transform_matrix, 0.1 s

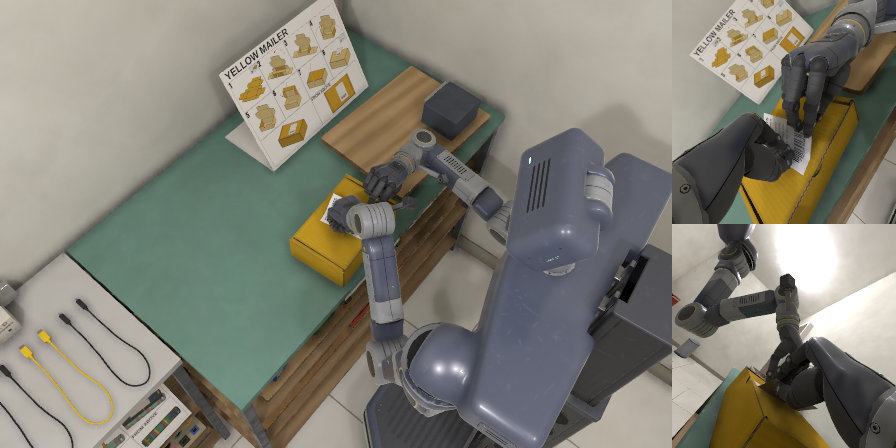R 425 -130 892, 8 87 -48, -8 49 87, 0, tips 15 37 123, 23 47 125, 6 49 124, -10 43 56, -22 42 51. L 441 -76 872, 1 0 -100, -88 48 -1, 0, tips 13 -41 123, 22 -47 125, 4 -49 124, -12 -51 122, -27 -53 109. Base. Camera 47 529 2039, 31 -43 -85, -81 -59 0
right matrix: -0.994 -0.082 0.075 0.425 0.026 0.488 0.872 -0.130 -0.108 0.869 -0.483 0.892; gripper: 0.000; thumb: 0.015 0.037 0.123; index: 0.023 0.047 0.125; middle: 0.006 0.049 0.124; ring: -0.010 0.043 0.056; little: -0.022 0.042 0.051
left matrix: -0.483 -0.876 0.011 0.441 -0.876 0.483 -0.001 -0.076 -0.004 -0.010 -1.000 0.872; gripper: 0.000; thumb: 0.013 -0.041 0.123; index: 0.022 -0.047 0.125; middle: 0.004 -0.049 0.124; ring: -0.012 -0.051 0.122; little: -0.027 -0.053 0.109
base: 0.000 0.000 0.000

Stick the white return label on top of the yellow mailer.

right thumb: 0.016 0.046 0.120; index: 0.021 0.041 0.122; middle: 0.006 0.047 0.123
left matrix: -0.485 -0.875 0.006 0.440 -0.875 0.485 0.001 -0.076 -0.004 -0.005 -1.000 0.867; thumb: 0.016 -0.051 0.120; index: 0.021 -0.045 0.123; middle: 0.005 -0.047 0.124; little: -0.028 -0.054 0.109
